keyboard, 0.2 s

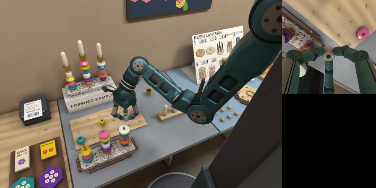R -48 601 509, 1 100 1, 81 -2 58, 21, tips 0 -19 151, 16 9 152, -16 9 152. Base. Camera 730, 2 68 73, 100 -3 0

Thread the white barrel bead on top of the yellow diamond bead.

> a25 r24 s25 q2 x15
